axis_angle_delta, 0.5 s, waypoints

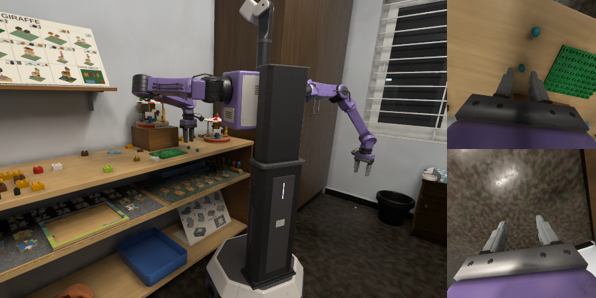R -15 -729 652, 0 0 -100, 100 7 0, 60. L 398 253 833, 0 0 -100, -50 87 0, 34. Base. Camera -896 618 1120, 88 -40 -24, -41 -91 3

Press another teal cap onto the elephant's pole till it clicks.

right position: 0.0 0.0 0.0
left position: -0.1 0.0 -3.5
